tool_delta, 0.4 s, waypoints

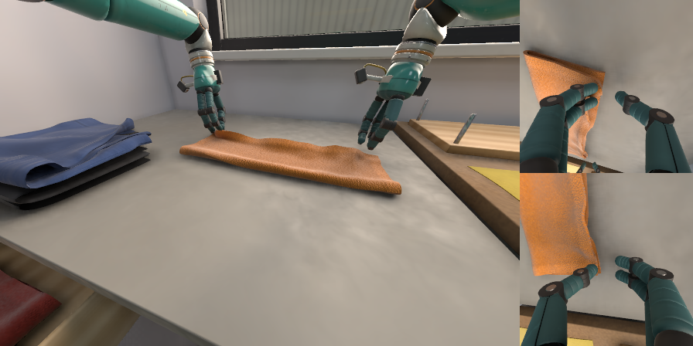R 246 140 367, -21 97 -11, 29 17 94, 24, tips 0 -21 145, 12 20 146, -12 20 146. L -119 143 492, 18 96 -21, 19 17 97, 24, tips 0 21 145, 12 -20 146, -12 -20 146. Base. Head 14 32. Camera 979, 0 52 85, 100 0 0

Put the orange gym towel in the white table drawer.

R495468405478487471501t500500500i500500500m500500500 L447478429479505454501t500500500i500500500m500500500 B500500500 E500500
